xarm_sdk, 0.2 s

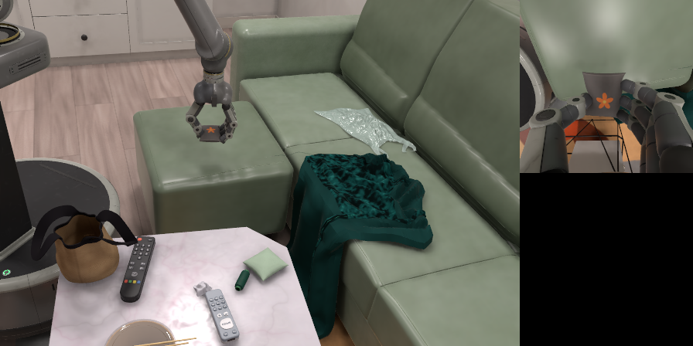R 403 -440 490, 0 0 -100, 55 -84 0, 45, tips 0 -37 176, 30 32 178, 0 32 178, -30 32 178. Camera -723 -1076 1303, 74 31 -60, 43 -90 8
arm.set_servo_cartesian([402.8, -440.2, 489.7, -179.9, 0.2, 33.4])
arm.set_gripper_position(253)
arm.move_thumb(0.0, -36.6, 176.2)
arm.move_index(30.3, 32.0, 178.2)
arm.move_middle(0.0, 32.0, 178.2)
arm.move_ring(-30.3, 31.6, 178.1)

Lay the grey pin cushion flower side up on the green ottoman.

arm.set_servo_cartesian([444.0, -415.8, 471.7, -180.0, 0.1, 33.4])
arm.set_gripper_position(170)
arm.move_thumb(0.0, -31.6, 175.7)
arm.move_index(30.3, 30.4, 177.8)
arm.move_middle(0.0, 30.6, 177.9)
arm.move_ring(-30.3, 29.7, 177.6)
